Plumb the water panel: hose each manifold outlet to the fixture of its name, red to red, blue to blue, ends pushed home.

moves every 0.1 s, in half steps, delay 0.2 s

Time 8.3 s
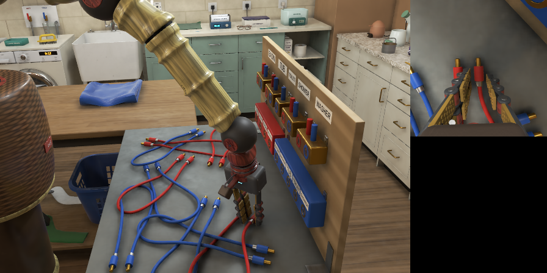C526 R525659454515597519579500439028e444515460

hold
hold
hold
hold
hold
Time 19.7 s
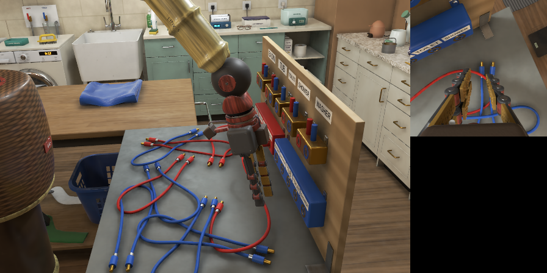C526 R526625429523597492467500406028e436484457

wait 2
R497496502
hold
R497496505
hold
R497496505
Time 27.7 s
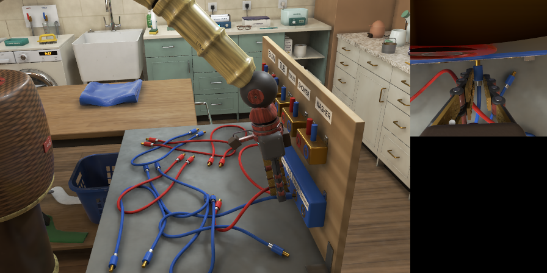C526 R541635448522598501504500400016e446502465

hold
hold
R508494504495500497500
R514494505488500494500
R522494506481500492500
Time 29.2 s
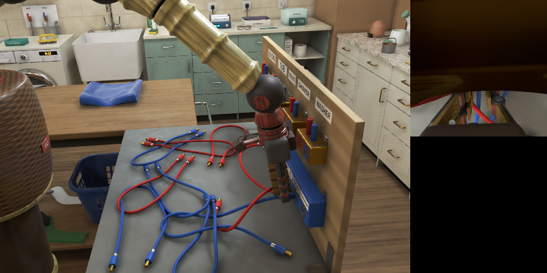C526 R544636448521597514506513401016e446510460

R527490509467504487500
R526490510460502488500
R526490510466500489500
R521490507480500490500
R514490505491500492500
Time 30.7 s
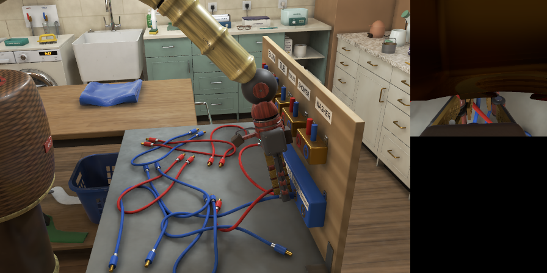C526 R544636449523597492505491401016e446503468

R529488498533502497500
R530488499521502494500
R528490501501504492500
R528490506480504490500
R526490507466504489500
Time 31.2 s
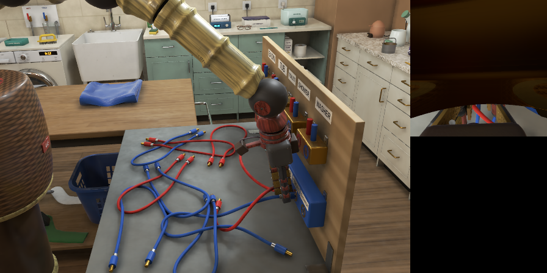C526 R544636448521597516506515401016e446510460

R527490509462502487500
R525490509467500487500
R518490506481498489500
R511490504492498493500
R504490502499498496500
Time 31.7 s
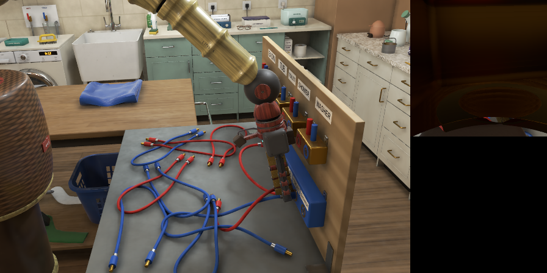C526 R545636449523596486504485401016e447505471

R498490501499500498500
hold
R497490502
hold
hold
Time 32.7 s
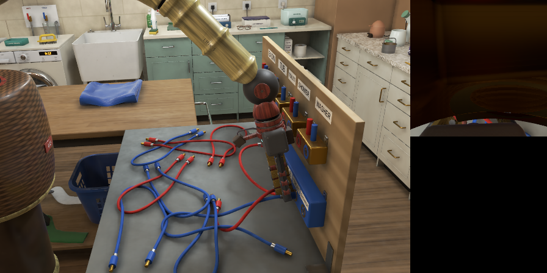C526 R545636449523597494505493400016e447504467

R523490497536502497500
R522490498525504496500
R516490500515504496500
R508490501505504496500
R500490503502504499500
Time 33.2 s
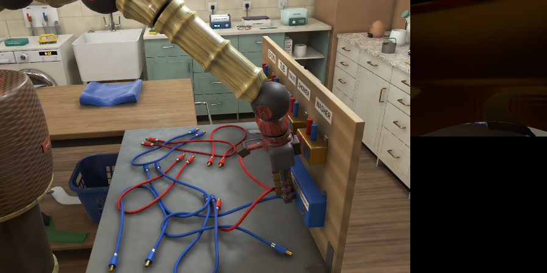C526 R545636448521595522506521402016e446513457

R498490501
hold
R498490501502504499500
hold
hold
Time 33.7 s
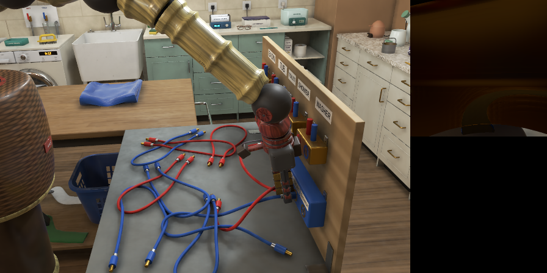C526 R545636448521595522506522403016e446511457

R505492503493504495500
R511494507484504492500
R516496508473504491500
R520496510467502490500
R521498511463502491500
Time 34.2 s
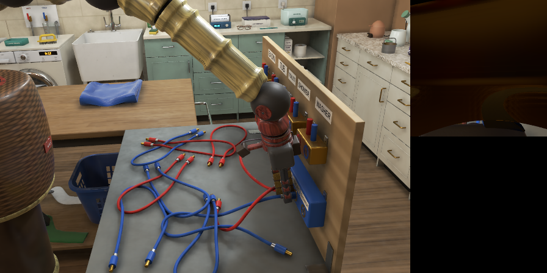C526 R545636448522596515505515401016e446508461

R524496512463500491500
R526496510475500491500
R526496507494498492500
R525498503516498495500
R526498500535500496500
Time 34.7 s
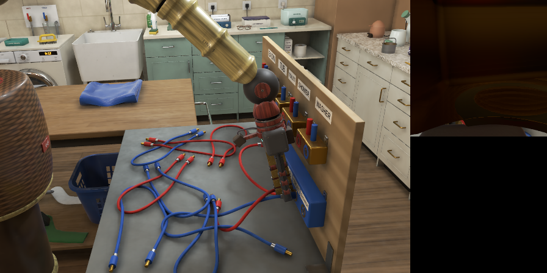C526 R545636449523596488504486401016e447505470

R524498499543502497500
R524496499539504495500
R522494503526504495500
R518494504515504496500
R509494505
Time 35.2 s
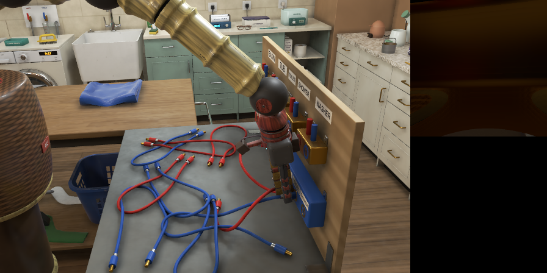C526 R545636448521596517507516402016e447513459

R502494506505506496500
R501494504503506498500
hold
hold
R511494507492504493500
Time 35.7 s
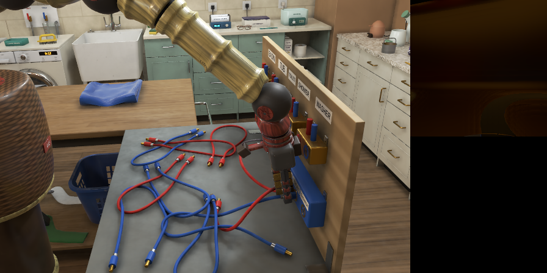C526 R545636448520596520506519402016e446511458

R517494509480504490500
R521494511469504489500
R524494512463502488500
R527496512460502488500
R527496512463502488500
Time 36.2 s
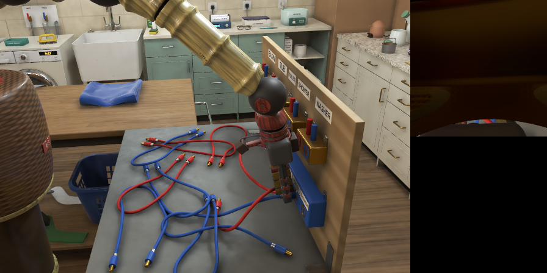C526 R545636448522597504505503400016e447507465

R526496510473500491500
R523496510484498492500
R513496507493498495500
R505496506498500497500
R502496506499500498500
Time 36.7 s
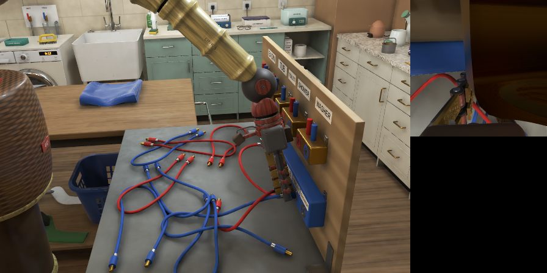C526 R545636449524595479504477403016e448505474

hold
hold
R511496507512498496500
R518494504526498495500
R521494501538500496500
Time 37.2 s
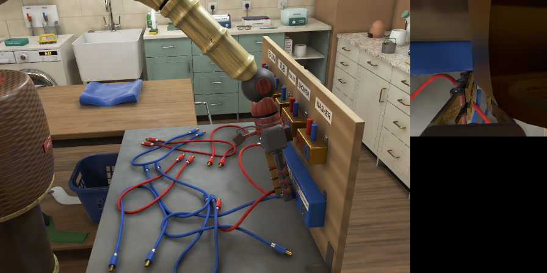C526 R545636449524595479504477403016e447503473

R524496502539502498500
R524494502539504498500
R527494502538504496500
R524494502529504495500
R521492504516504495500
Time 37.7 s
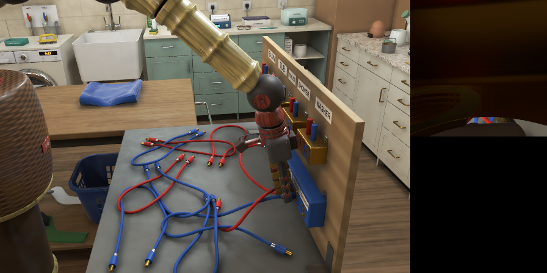C526 R545637448522597512506511401016e447511460

R511492504508506497500
R502492506504506499500
R501492504
hold
R501494504
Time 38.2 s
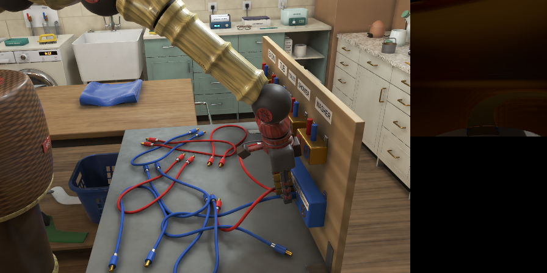C526 R545637448520595522506521402016e446512457

hold
R501494504502504499515
hold
hold
hold
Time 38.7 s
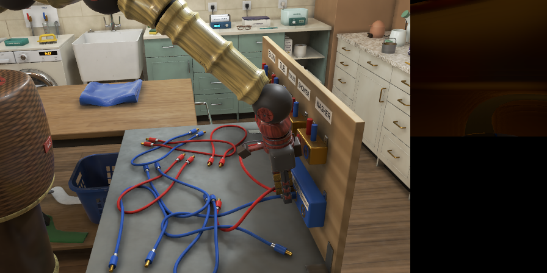C526 R545637448520596522505521402016e446512457

hold
hold
hold
hold
hold
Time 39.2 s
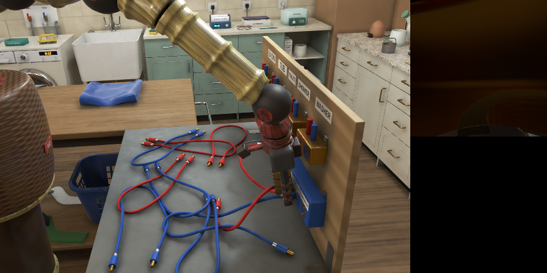C526 R545637448520595522504522402030e446511457

hold
R497484500
R495472497498500497500
R488456494495498497500
R481446495493496498500
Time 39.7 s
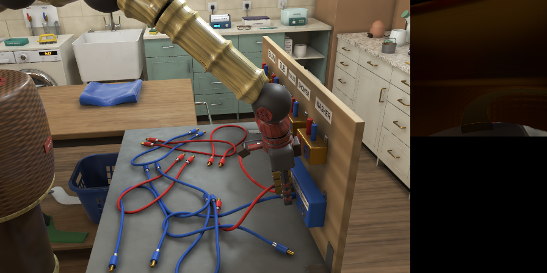C526 R545635447521595522505521402030e446509457

R464444503492484499500
R454452513490468500500
R443466527492448499500
R432484540492434499500
R426496548493426498500
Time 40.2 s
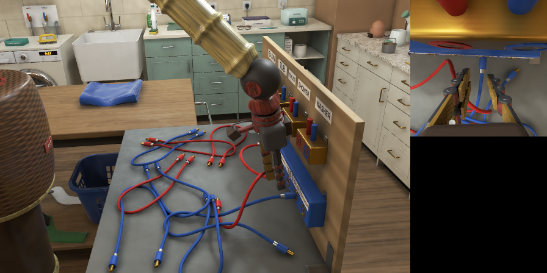C526 R536623449519596519527513405031e442492459

R424500552493420495500
R422502553495416494500
R422500553496418495500
R422500553498418494500
R425500554498420494500
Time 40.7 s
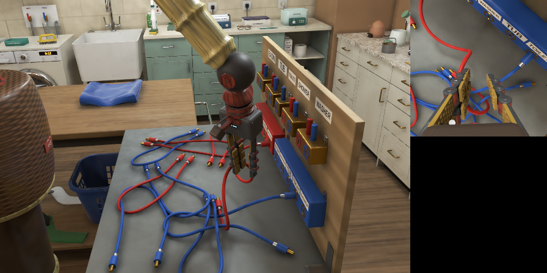C526 R517624462509597522583505445031e437482464

R433500547499428496500
R444500539502440496500
R458500528502458496500
R472498517500472497500
R486496508500486500500
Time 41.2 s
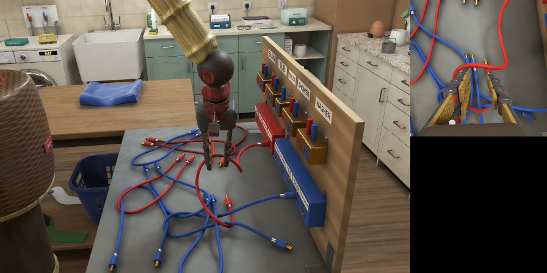C526 R502624473500597524600500500031e434476469

hold
hold
R498496501500500500497
R498496501500500500496
R497496502500500500508
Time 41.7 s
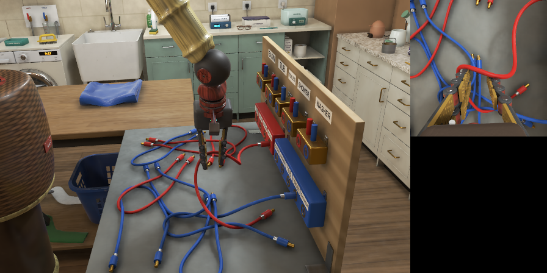C526 R500624474498597524600500506031e434476469

hold
hold
R497496500
hold
R500496497500504500500
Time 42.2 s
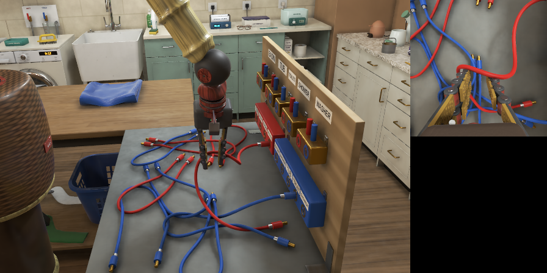C526 R500624474498597524600500506029e434476469

R505496493500512500500
R515496486500522500500
R523496477500534500500
R533498467499546498500
R541498458499558498500
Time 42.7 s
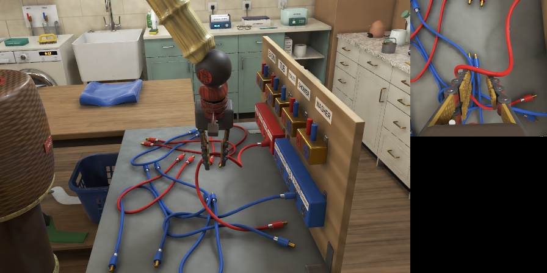C526 R503624471501597524600501491029e435477468

R549496449500570500500
R556496441500580500500
R559496439499584498500
R560496440499586498500
R558496442499586498500
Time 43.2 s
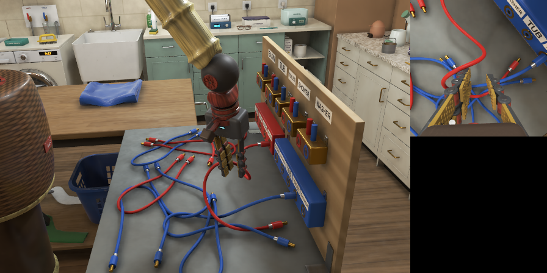C526 R517624457515597518574501433029e436480462

R559496439499586498500
R556496441497584500500
R552496447497578500500
R544496455499566498500
R534496463499554498500
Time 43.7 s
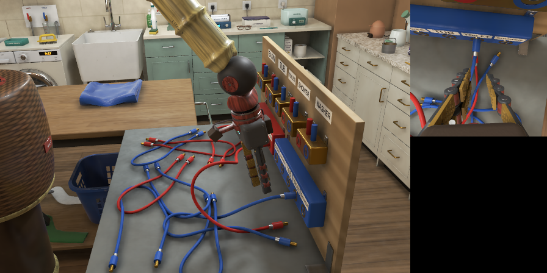C526 R532625441523597503508501400029e439487460

R525494473497540500500
R516494482497528500500
R508494491499516498500
R500496497499508498500
hold
